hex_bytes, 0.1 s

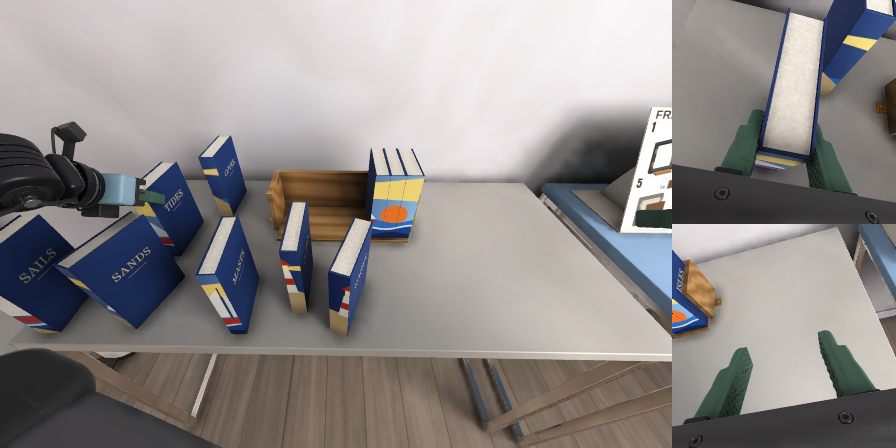R 406 194 222, 2 65 76, 100 0 -2, 60. L -382 305 412, 3 70 71, 100 0 -5, 36. Base. Head 17 42. Camera 460, 0 67 74, 100 0 0

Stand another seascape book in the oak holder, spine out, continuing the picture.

8008008008008008007458778CA79E800800800C60800800800800800
